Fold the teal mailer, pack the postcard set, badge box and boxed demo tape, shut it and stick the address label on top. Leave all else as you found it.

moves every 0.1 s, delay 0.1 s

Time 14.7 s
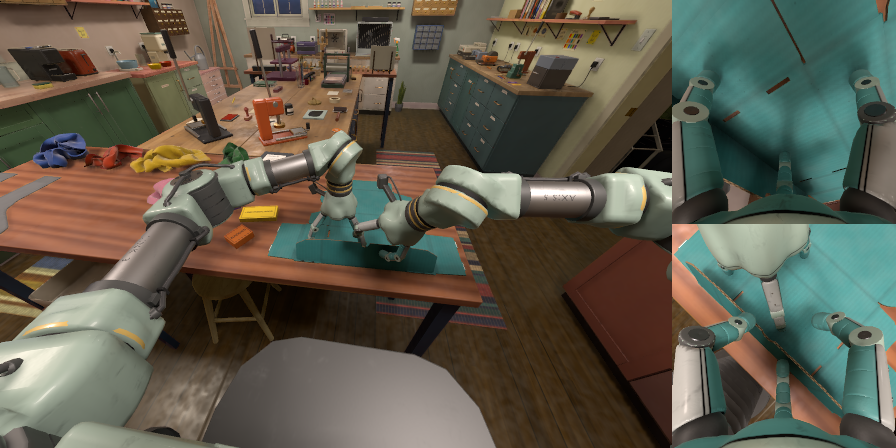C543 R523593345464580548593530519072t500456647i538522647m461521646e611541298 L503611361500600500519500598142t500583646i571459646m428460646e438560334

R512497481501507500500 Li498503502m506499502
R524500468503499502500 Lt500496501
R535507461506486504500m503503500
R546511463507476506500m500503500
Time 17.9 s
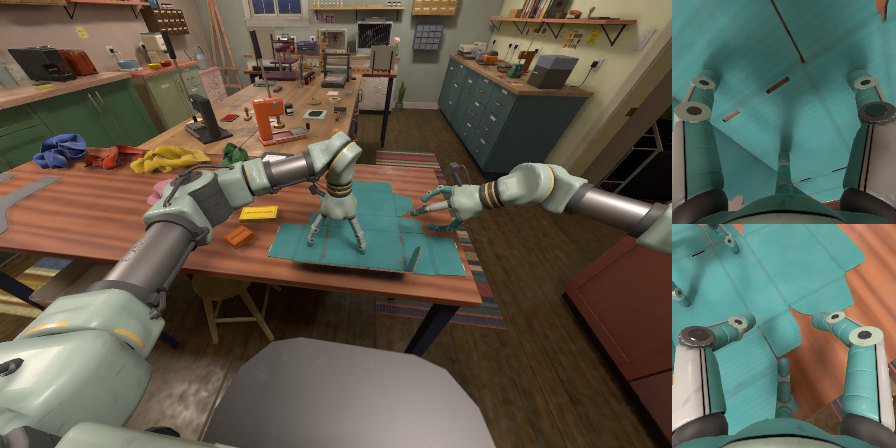C543 R562600371441567545580538547071t500456647i538522647m462522647e627552281 L502611361500600500519500598142t500582646i571459647m429459647e438560333

R498499500
Lm504499501
hold
Lm504499500
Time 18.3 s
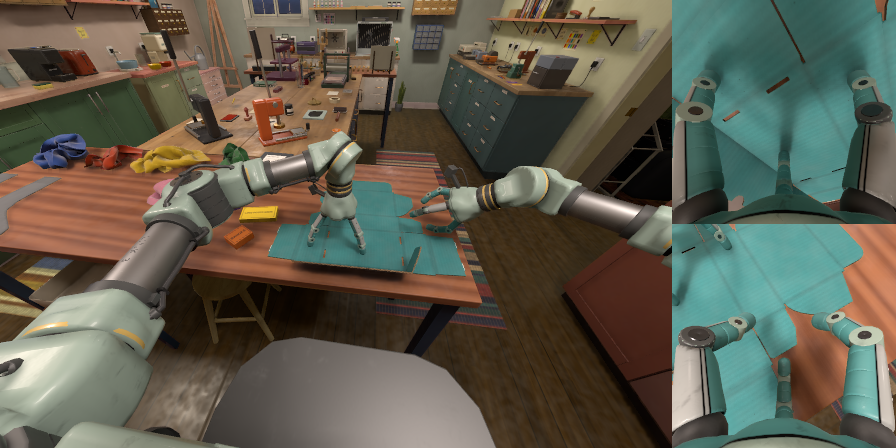C543 R563601372442567546580537547071t500456647i538522647m462522647e627553282 L502611361500600500519500598142t500582647i571459647m429459647e438560333

Lt500498500
R498498499 Li496504501
hold
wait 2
R499504503501499500500
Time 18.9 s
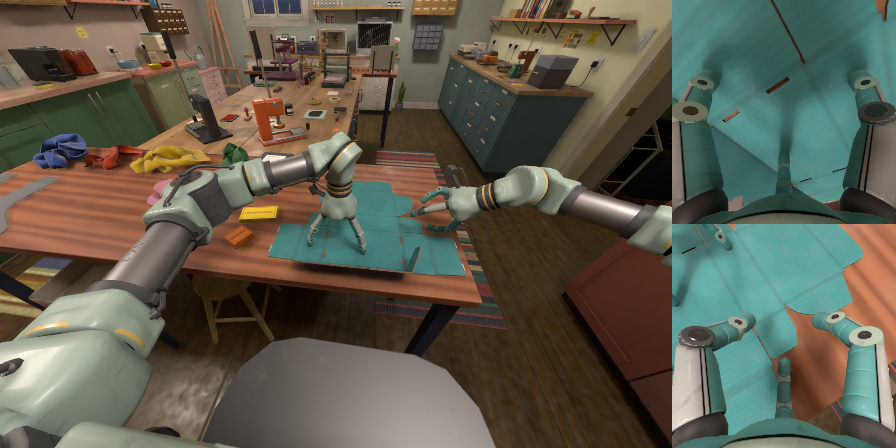C543 R562601372442567546580537547071t500456647i538522647m462522647e627552282 L502611361500600500519500598142t500582646i571459646m429459646e438560333

R500508506 Lm504499502
R497508506
R493504503500499500500
R490500501
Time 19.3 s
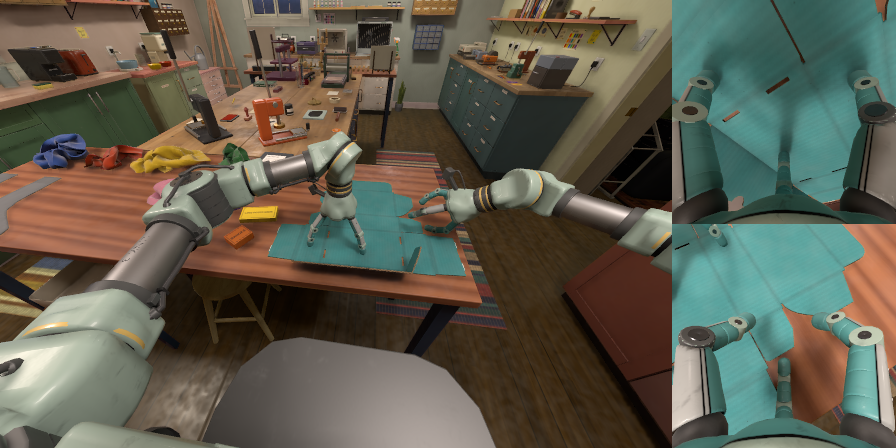C543 R562604374441567546580537548071t500456647i538522647m462522647e626554283 L502611361500600500519500598142t500582646i571459646m429459647e438560333

R491499501 Li496504502
R493498500 Li496504503m504500501
R494498500
R495497500m501497500 Li496503503
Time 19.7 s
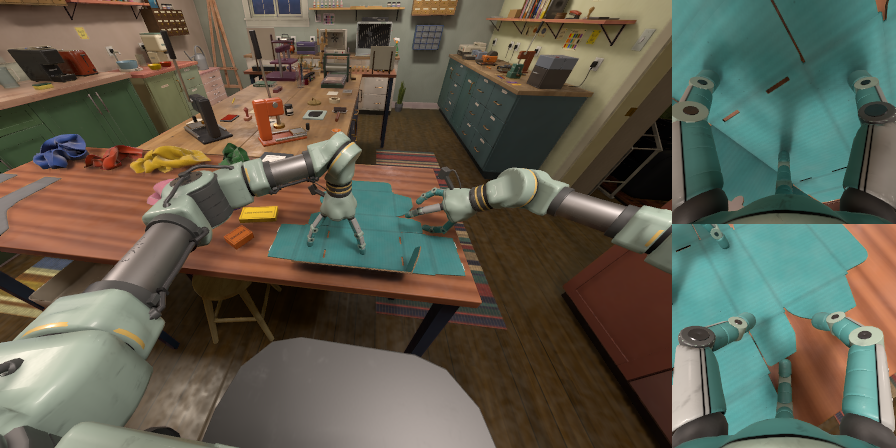C543 R560603375441567545580537548073t500456647i538522647m461525646e624554285 L502611361500600500519500598142t500582646i571459647m429459647e437560333

R495496500
R496493500m502495500
R495490500m503494500 Lt500497502
R494486500m504493500
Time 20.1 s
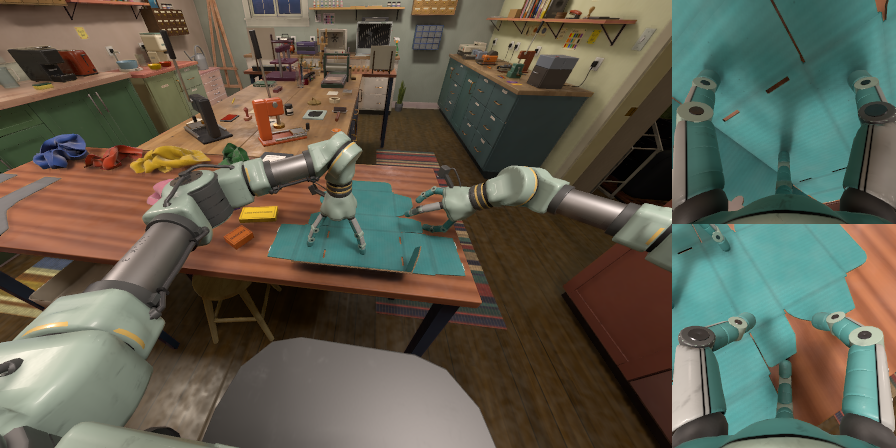C543 R560602375442567545580536548075t500456647i538522647m459526647e624553285 L502611361500600500519500598142t500582646i571459647m429459646e438560333

R491483500m505492500
R487480500m506492500
R482479501m507491500e494487506 Li495503501
R476480501m507490500 Lt500498500
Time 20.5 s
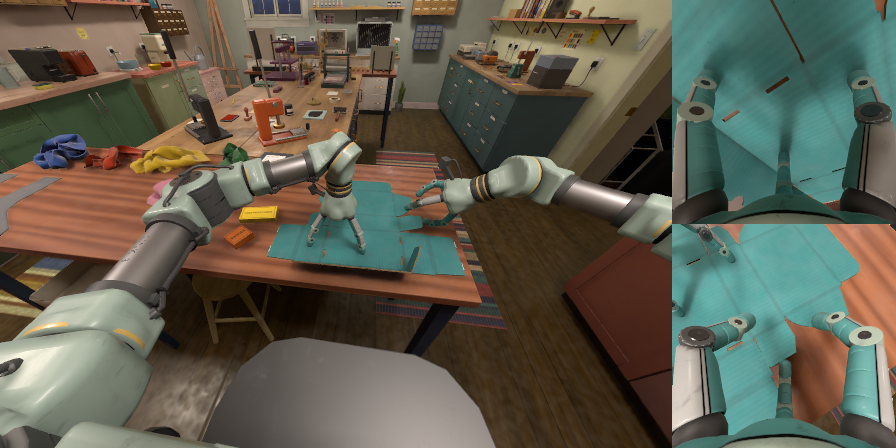C543 R558596375442567546580536548074t500456647i538522647m460525647e624550285 L502611361500600500519500598142t500582647i571459647m429459647e437560333

R470482502
R466488503
R465493504
R464500505498500498500m495501501
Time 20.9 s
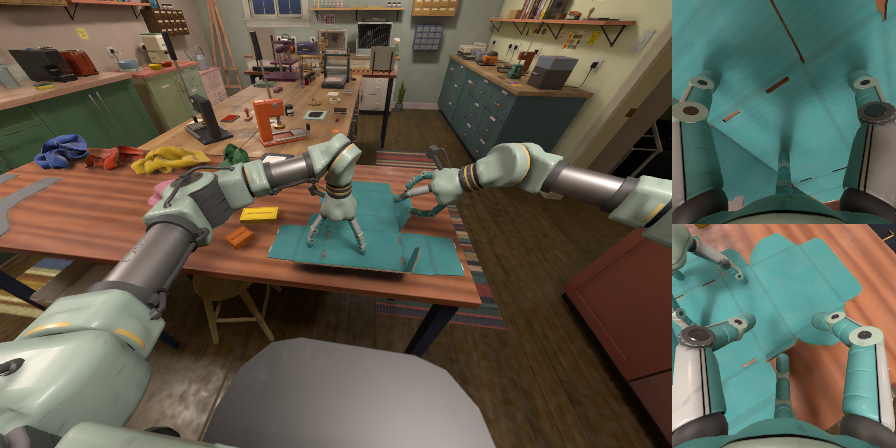C543 R549591376442567545580536549065t500456647i538522647m469515646e621546289 L502612361500600500519500598142t500582646i571459646m429459646e438561333

R462508505495500494500m494503501
R463517505494500492500m493504501
R467524505493501491500m491506501 Li496504502
R474527505495501493500m492506501
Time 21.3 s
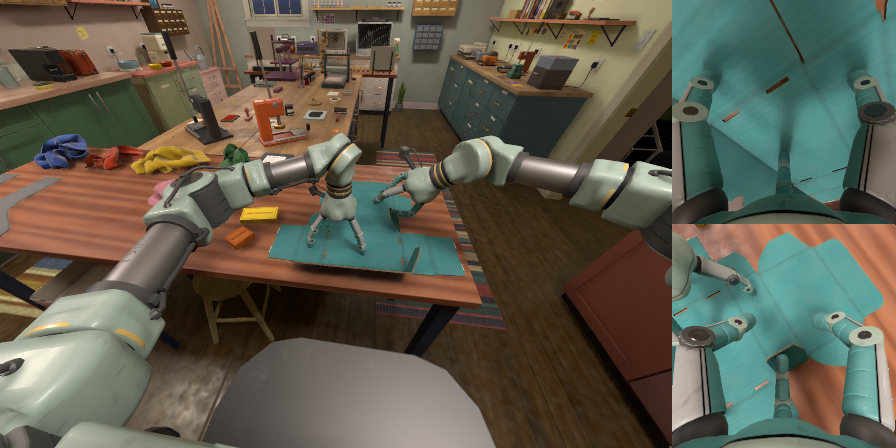C543 R536595378446574541582534547068t500456647i538522647m465517646e612542297 L502612361500600500519500598142t500582646i571459646m429459646e438561333

R480526503496500495500m494505500 Lm504500502
R488519501498500497500m496504500 Li496504503
Rm497503500 Lt500498501
R504492498501500501500
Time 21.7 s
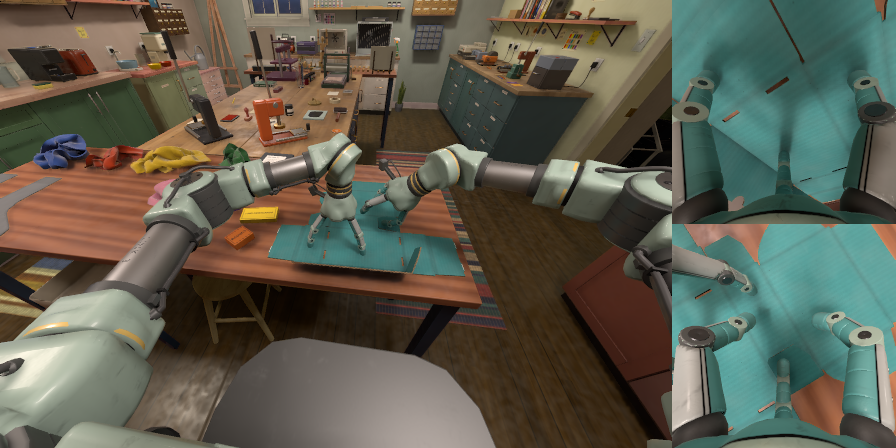C543 R530603379451579538584531545072t500456647i538522647m461521646e603544304 L502612361500600500519500598142t500582646i571459647m429459647e438561333

R510480497502500502500
R518467497501500501500m498502501 Lt500497501
R523461497500500499500m500501500 Li496504502m503499501
R529462496499500499500m502500500
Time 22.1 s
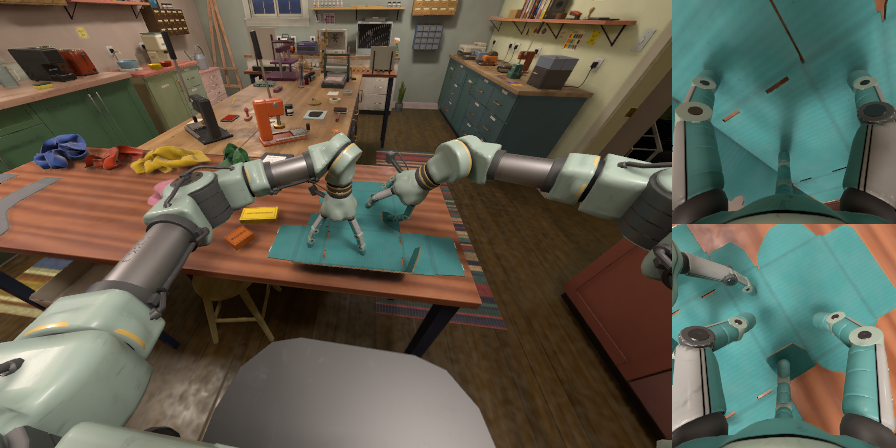C543 R534596379451578539584531545074t500456647i538522647m459524647e606541301 L502612361500600500519500598142t500582647i571459647m429459647e438561333

R534467495m503498500
R545478490501499503500e527498477
R554489485504498505500e537508468 Lt500497502
R557500475505495507500
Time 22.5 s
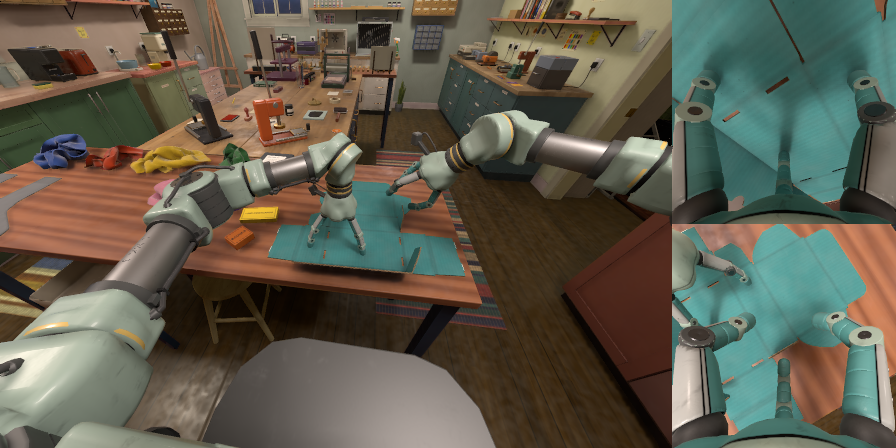C543 R548585376450577538583532546072t500456647i538522647m461522647e613536295 L502611361500600500519500598142t500582647i571459647m429459647e438560333

R552507465505491507500 Lt500496502
R546512457504488507500 Lt500497501i496504501
R541516454503487507500
R537518454503487506500 Lm503500500
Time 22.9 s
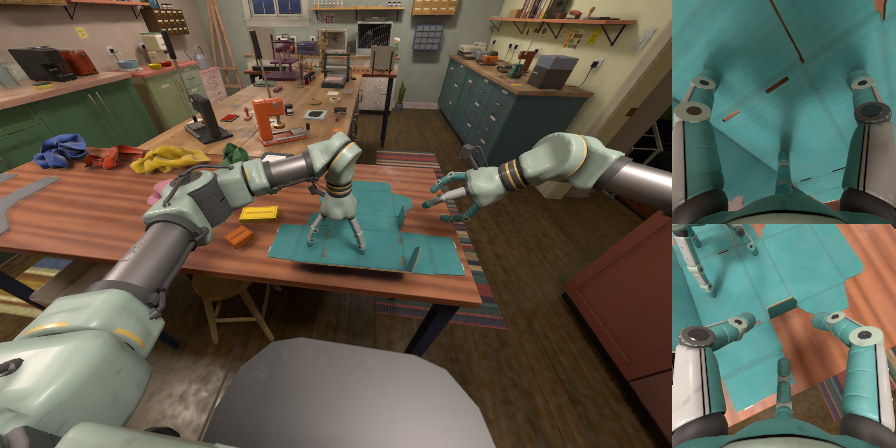C543 R567587363439570537575535556072t500456647i538522647m461522647e629543279 L502611361500600500519500598142t500581647i571459647m429459647e438560333

R533522458503488505500
R524526470502491504500 Lt500498500
R514529483501495502500
R504521493
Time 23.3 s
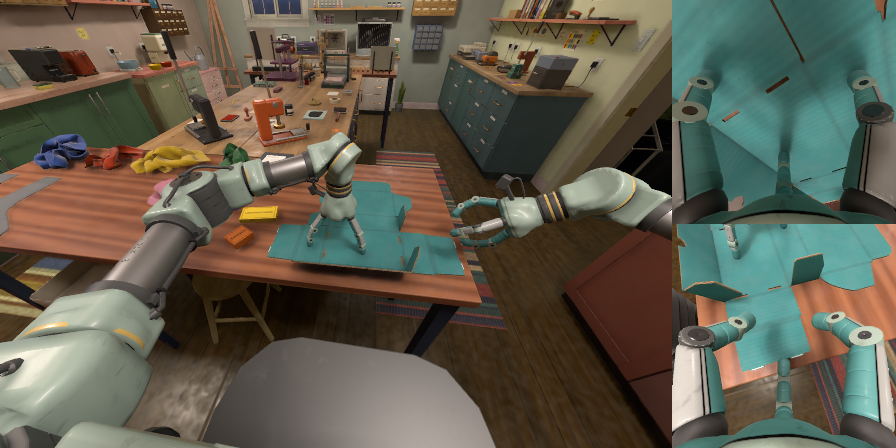C543 R578597349430564530564538567072t500456647i538522647m461522647e638553264 L502611361500600500519500598142t500582646i571459646m429459646e437560334

R500510498500499500500 Lt500498501
hold
Li495504503
Lm503500502
